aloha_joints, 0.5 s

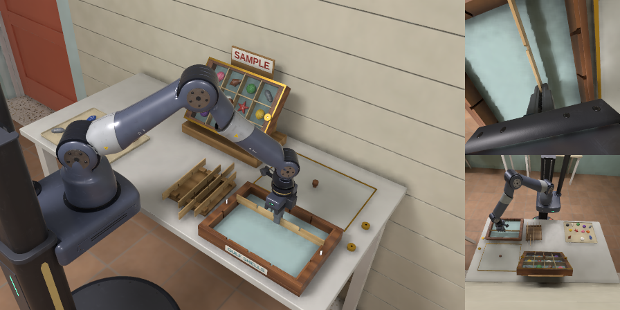R joints 51 65 64 0 51 -142, 412 -435 854, 0 1 -100, 100 1 0, 3. Torso joints 575. Base. Camera -460 -880 1840, 64 47 -61, 61 -79 3
[0.892, 1.132, 1.117, 0.008, 0.896, -2.480, 0.03, 0.575, 0.000, 0.000, 0.000]

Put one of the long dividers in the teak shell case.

[0.892, 1.165, 1.117, 0.005, 0.855, -2.478, 0.00, 0.575, 0.000, 0.000, 0.000]
